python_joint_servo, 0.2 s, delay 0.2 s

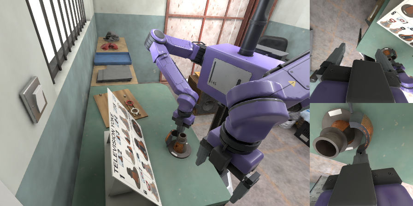R joints 109 17 59 119 -65 -70 96, 348 -19 42, 0 0 -100, 30 -95 0, 4. L joints 152 18 10 83 3 -85 32, 550 300 281, 0 0 -100, 0 -100 0, 94. Torso joints 723. Base. Camera 813 385 638, -48 -66 -58, -84 54 7
right.servo_j([1.910, 0.304, 1.024, 2.074, -1.135, -1.223, 1.680])
right.gripper.move(0.004)
left.servo_j([2.654, 0.316, 0.169, 1.456, 0.052, -1.481, 0.559])
left.gripper.move(0.094)
torso.move(0.723)
base.move(0.000, 0.000, 0.000)

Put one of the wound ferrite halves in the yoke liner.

right.servo_j([1.876, 0.213, 1.019, 2.024, -1.165, -1.193, 1.724])
right.gripper.move(0.000)
left.servo_j([2.656, 0.316, 0.168, 1.459, 0.052, -1.481, 0.560])
